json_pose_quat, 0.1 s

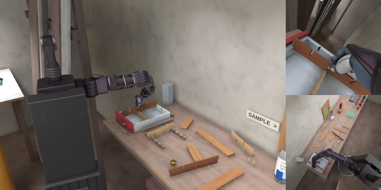R 413 -508 948, -4 16 -99, 96 27 1, 0, tips 13 33 104, 19 45 106, 5 44 105, -8 32 50, -18 34 44. Base. Camera -1214 -49 1796, 87 -27 -41, -31 -95 -5
{"arm": {"position": [0.413, -0.508, 0.948], "rotation": [0.065, -0.600, -0.796, -0.054], "gripper": 0.000, "thumb": [0.013, 0.033, 0.104], "index": [0.019, 0.045, 0.106], "middle": [0.005, 0.044, 0.105], "ring": [-0.008, 0.032, 0.050], "little": [-0.018, 0.034, 0.044]}, "base": [0.000, 0.000, 0.000]}

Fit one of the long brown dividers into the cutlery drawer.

{"arm": {"position": [0.413, -0.508, 0.947], "rotation": [0.064, -0.598, -0.797, -0.056], "thumb": [0.017, 0.062, 0.087], "index": [0.016, 0.029, 0.097], "middle": [0.004, 0.030, 0.096]}}
